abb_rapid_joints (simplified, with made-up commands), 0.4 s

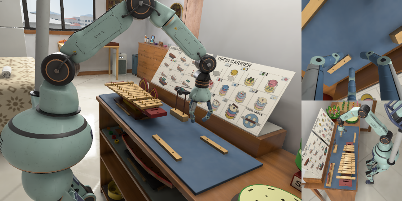R joints 22 37 87 3 49 -45, 508 -216 108, 0 0 -100, 94 35 0, 48, tips 0 -32 147, 28 16 147, -27 16 146. Torso joints 289. Base. Camera -144 -860 501, 49 80 -34, 86 -50 7
MoveAbsJ [22.4,37.5,87.3,3.2,48.8,-44.8], v10, fine, tool0;
g_MoveTo 48.1;
Set_thumb [0.0,-32.1,146.7];
Set_index [27.8,15.9,146.7];
Set_middle [-27.5,16.4,146.3];
Set_torso [289.0];
Set_base [0.0,0.0,0.0];

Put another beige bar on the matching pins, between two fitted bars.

MoveAbsJ [28.3,48.9,71.0,3.8,54.0,-35.0], v300, fine, tool0;
g_MoveTo 47.6;
Set_index [28.2,16.3,146.5];
Set_middle [-27.3,16.4,146.4];
